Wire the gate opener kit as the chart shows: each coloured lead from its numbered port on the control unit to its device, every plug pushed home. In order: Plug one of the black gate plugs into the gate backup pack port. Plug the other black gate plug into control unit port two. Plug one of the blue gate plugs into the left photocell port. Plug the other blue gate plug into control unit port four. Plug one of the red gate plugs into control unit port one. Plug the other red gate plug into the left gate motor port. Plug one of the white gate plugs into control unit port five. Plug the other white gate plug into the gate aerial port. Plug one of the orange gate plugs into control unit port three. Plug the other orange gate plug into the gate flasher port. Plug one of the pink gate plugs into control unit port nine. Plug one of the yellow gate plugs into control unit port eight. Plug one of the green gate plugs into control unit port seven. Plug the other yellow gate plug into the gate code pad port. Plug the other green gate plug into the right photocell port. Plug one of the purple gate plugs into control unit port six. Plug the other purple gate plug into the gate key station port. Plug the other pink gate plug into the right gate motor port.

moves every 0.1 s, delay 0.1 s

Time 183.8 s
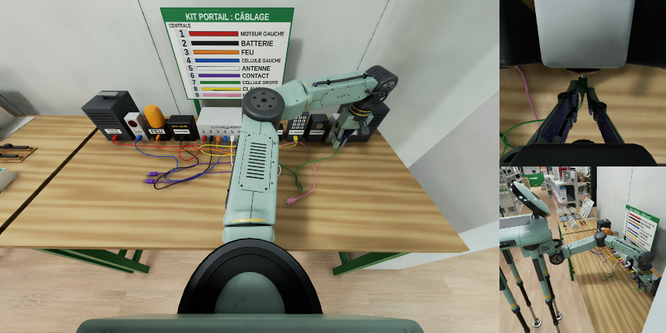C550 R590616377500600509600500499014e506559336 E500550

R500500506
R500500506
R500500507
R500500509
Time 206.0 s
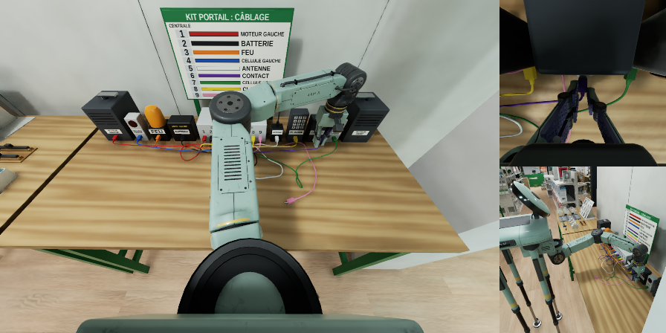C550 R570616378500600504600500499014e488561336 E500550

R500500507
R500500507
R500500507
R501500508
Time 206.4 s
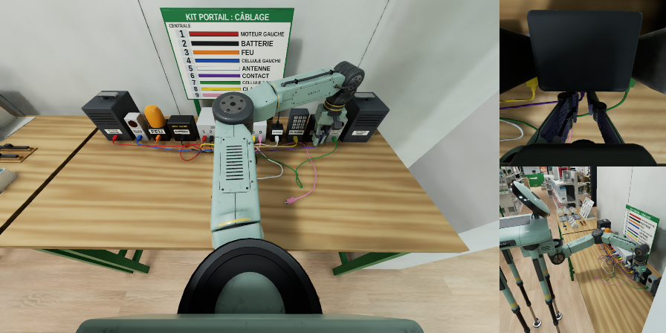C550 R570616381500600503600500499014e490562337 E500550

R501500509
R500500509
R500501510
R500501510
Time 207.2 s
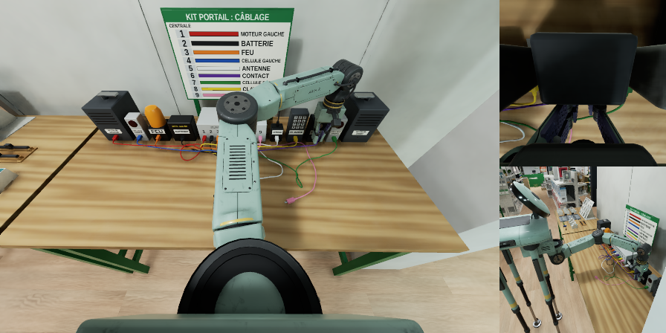C550 R570615383500600503600500499014e492561337 E500550

R500501500
R500500499
hold
hold
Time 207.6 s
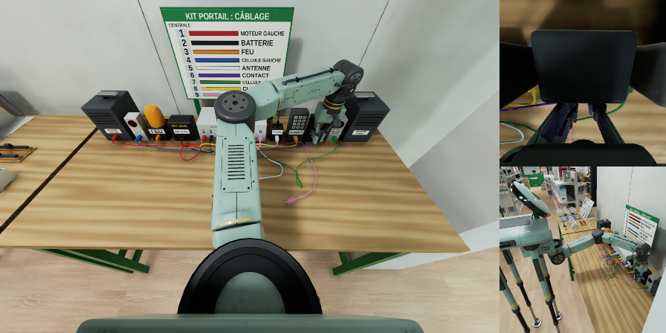C550 R570615382500600504600500499014e491561337 E500550

hold
R500500499500500500510
R500500499500500500505
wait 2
R500499500
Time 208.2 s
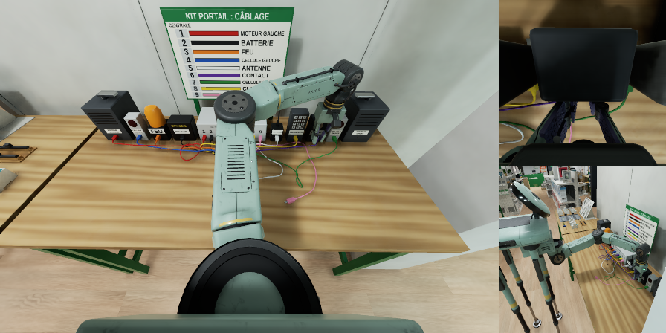C550 R570615382500600504600500499019e490561337 E500550

R500492500
R500482498
R496471495500496500500
R490466491501491500519e493479495
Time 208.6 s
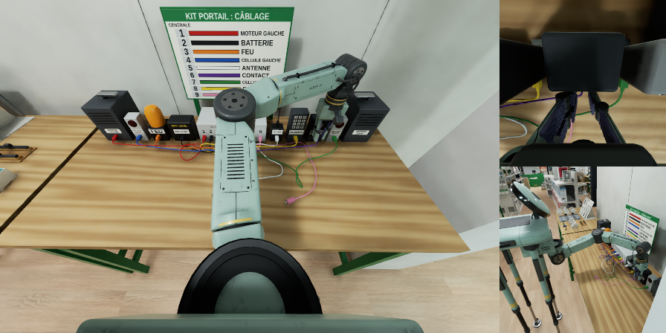C550 R569606381500600505600499503019e490558336 E500550

R480471486501488500500e479479492
R470482481501485501500e468484490
R464493480501483501500e462491489
R462498480501483500500e460492487
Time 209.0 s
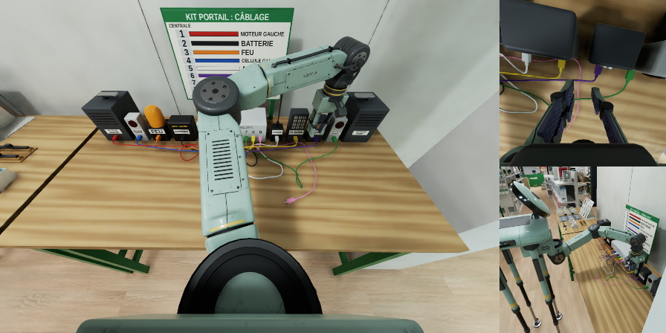C550 R558600374498600507598500522038e478551332 E500550

R461500479500483500500e460491484
R461500479500483501500
R462501480500484501500
R462501480500484501500
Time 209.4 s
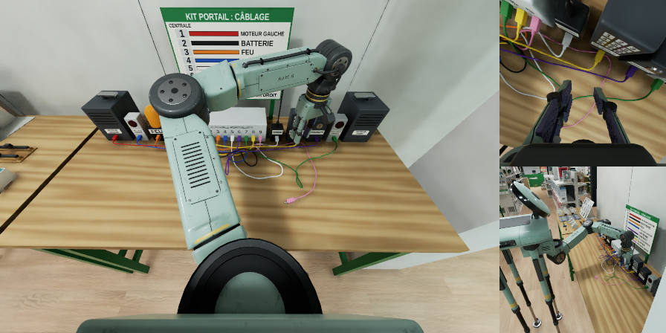C550 R541600365496600508589500545038e461547325 E500550

R465500481500485501500
R469500483500486501500e474493481
R476501487500489501500
R482501491500492501500
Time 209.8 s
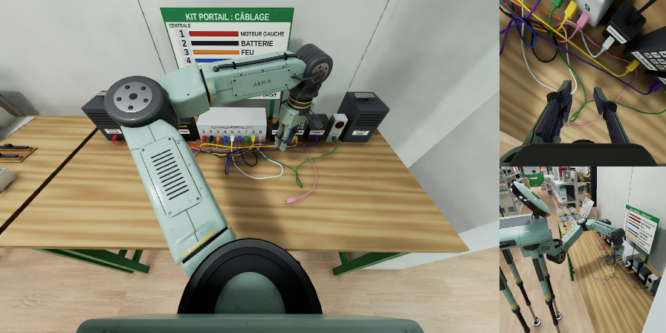C550 R528600358494599508578500562038e450545317 E500550

R490500495
hold
R500500500
hold
hold
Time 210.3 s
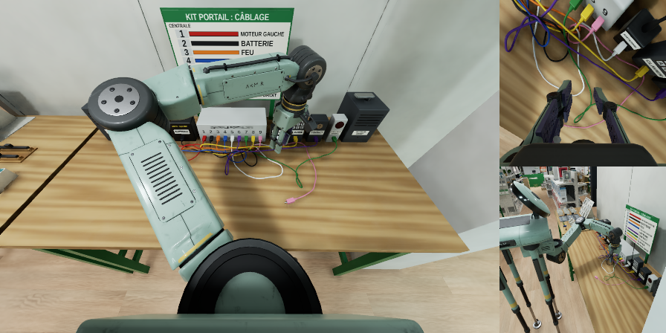C550 R526600357493599508576500565038e448545315 E500550

B500497500
B500493500
B500488500
B500484500
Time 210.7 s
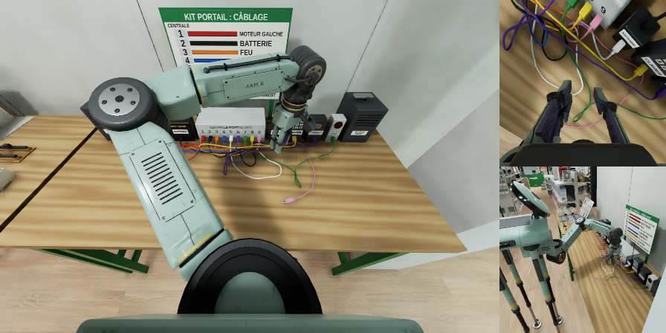C550 R526600357493599508576500565038e447545315 E500550

B500479500
B500474500
B500471500
B500468500
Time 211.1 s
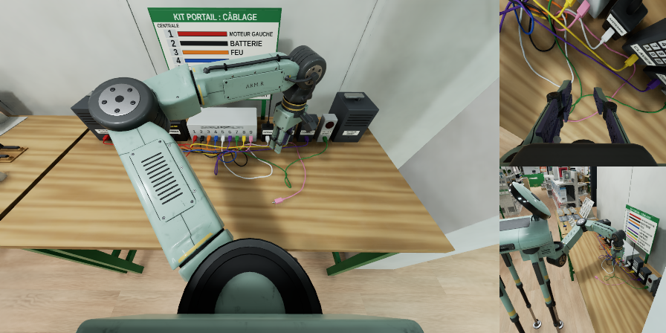C550 R526600357493599508576500565038e446545315 E500550

B499465500
B499462500
B500460500
B500457501
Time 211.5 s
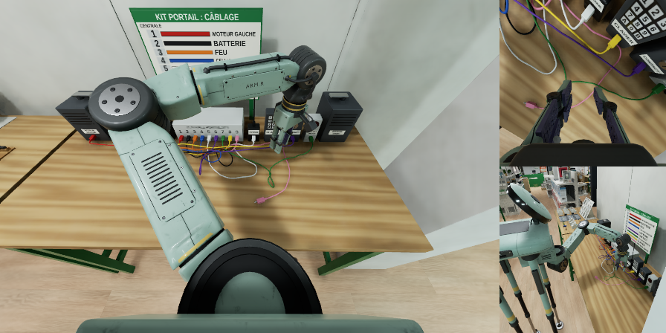C550 R526600357493599508576500565038e448545315 E500550

B500457501
B500457500
B500457500
B500457500
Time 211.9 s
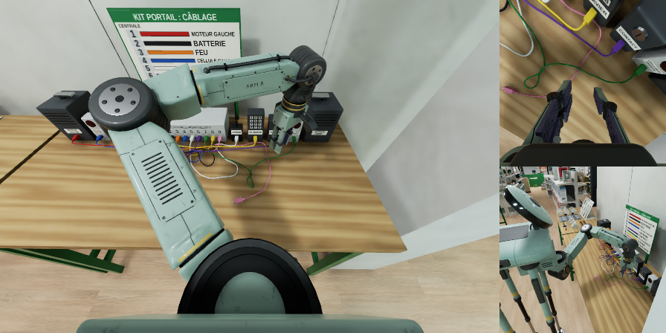C550 R526600357493599508576500565038e445545315 E500550

B499458500
B499460500
B500462500
B500464500
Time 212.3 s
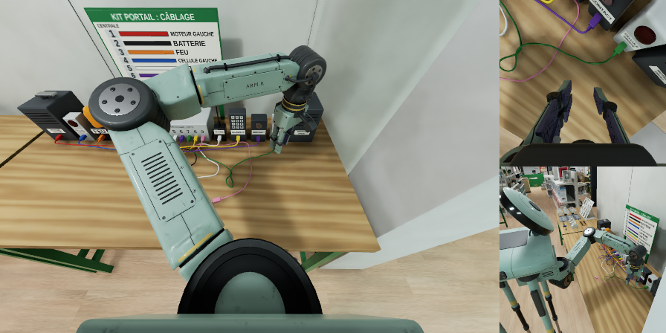C550 R526600357493599508576500565038e448545315 E500550

B500467500
B500471500
B500475501
B500479501
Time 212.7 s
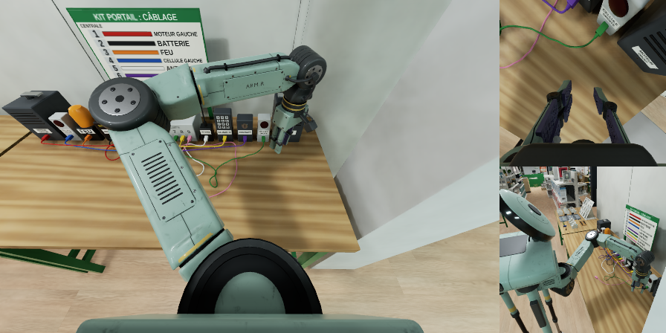C550 R526600357493599508576500565038e448545315 E500550

B500483500
B500488500
B500493500
hold
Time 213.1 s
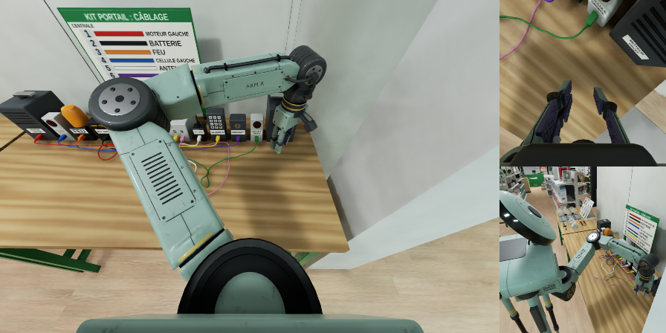C550 R526600357493599508576500565038e447545315 E500550

hold
hold
hold
R499500499500499500500
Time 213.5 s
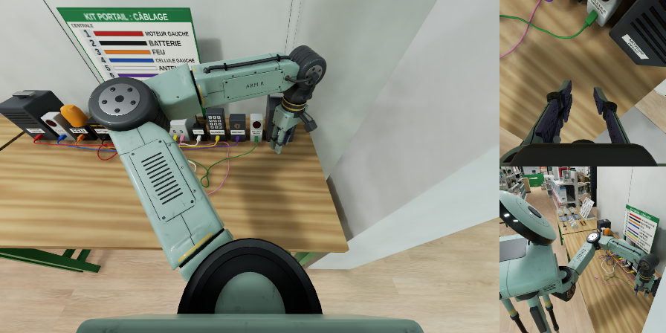C550 R526600357493599508576500565038e448545315 E500550

R491502495500496500500
R481503490501491501500
R470505484501486501500
R462506479501483501500
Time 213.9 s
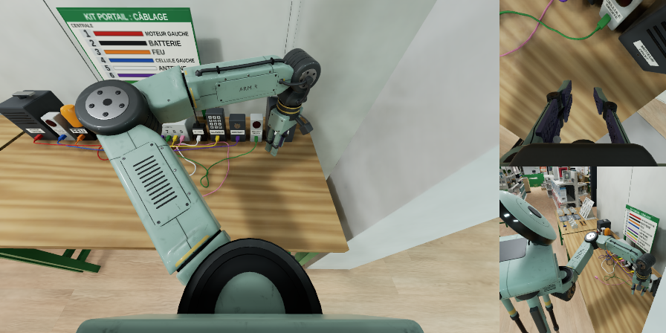C550 R516602352491599508565500576038e441545310 E500550

R459507478501483501500e472496467
R459507478500483501500e473498466
R459507478500482502500e471514471
R460507478500482502500e473518472
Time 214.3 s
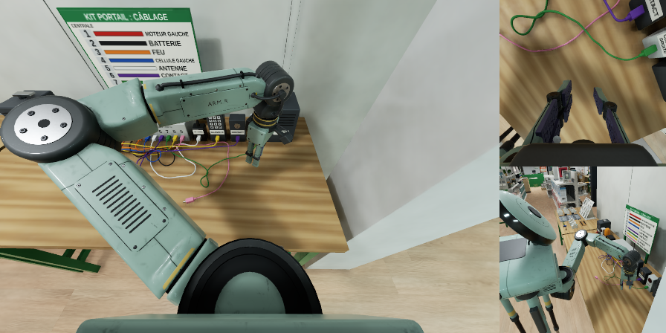C550 R498605342487599507543499590038e428546296 E500550

R459507478500482502500e476510466
R458506477500482502500e478503460
R459507478500482502500e481502459
R459507479499482502500e483502458
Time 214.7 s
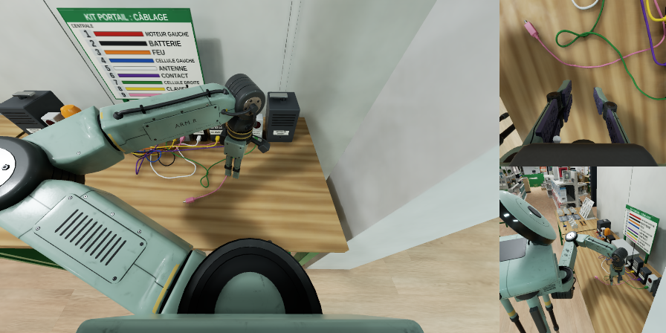C550 R482607334484599504520499598038e419550279 E500550

R458507478499482502500e487499456
R460507478500482502500e491494455
R461507479500482502500e494495457
R463507481499482502500e495500462
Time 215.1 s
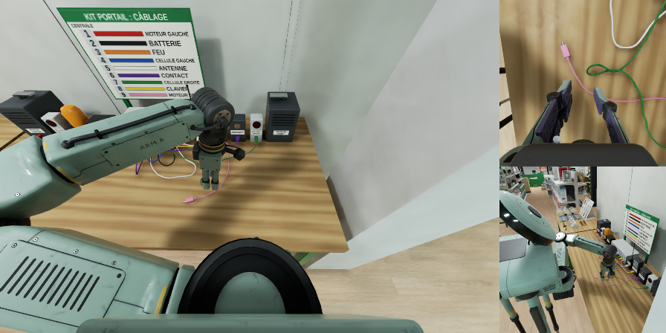C550 R463611324481598498490500599038e414549260 E500550

R469507484499483502500e497501471
R477507488499485502500e498500480
R486505492500489501500e501499489
R492503496500492501500
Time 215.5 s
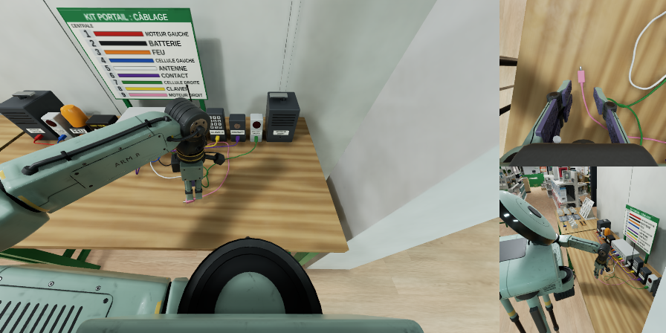C550 R454613319481598494470500595038e413549250 E500550

hold
hold
R500500500
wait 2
R500508500500500500485
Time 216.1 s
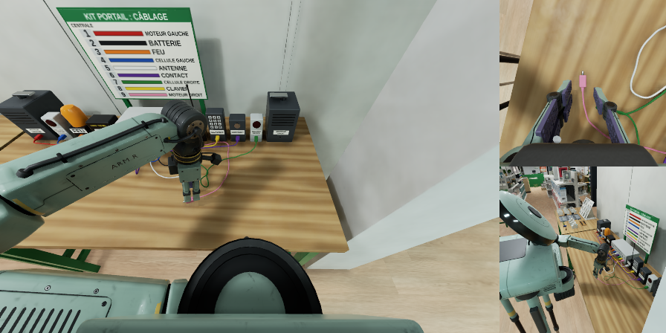C550 R453613319480598493468500595038e413549249 E500550

R499516500
R499520500
R499518500
R500513500
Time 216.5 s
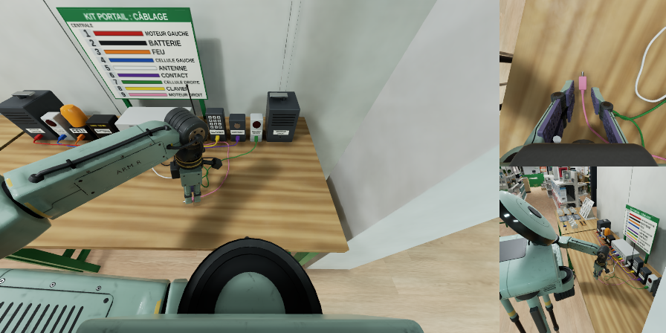C550 R453620319480598493468500595023e412552250 E500550

R500507500500500500477
R500503500
hold
R500501500
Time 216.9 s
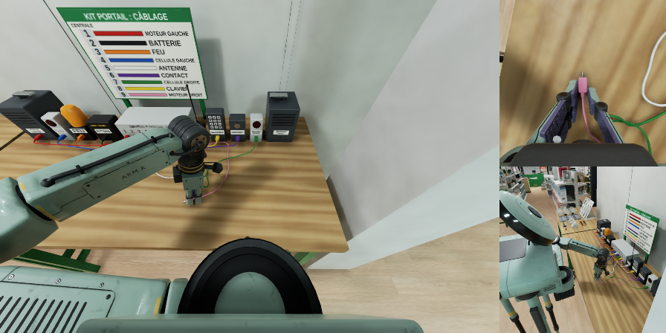C550 R453623319480598493468500595015e412553251 E500550

hold
hold
R500492500
R502483501500501500500
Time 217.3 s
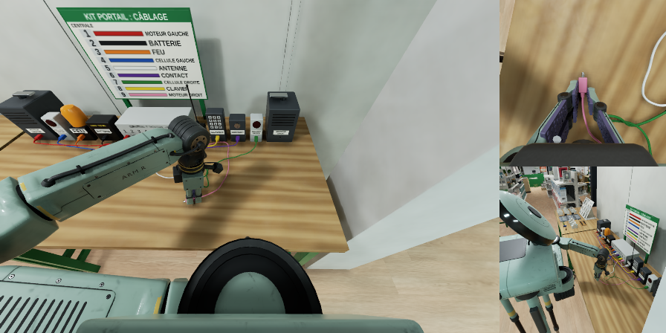C550 R453621319480598493468500595014e412553250 E500550

R510476506500507500500
R521476513500514500500e505487519
R533484520500521500500e506490534
R541493525500527500500e507496545
